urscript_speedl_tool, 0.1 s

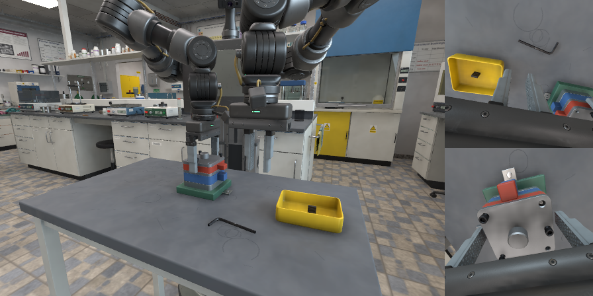R -50 185 611, 0 100 0, -44 0 -90, 110. L 72 135 430, 0 100 0, -90 0 44, 24. Camera 267, 0 23 97, 100 0 0

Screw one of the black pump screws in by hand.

speedl(in_tool([0.001, 0.002, -0.106, 0.00, 0.00, 0.00]), a=5) # right
rq_move(0) # right
speedl(in_tool([0.002, 0.000, 0.014, 0.01, -0.01, 0.28]), a=5) # left
rq_move(158) # left
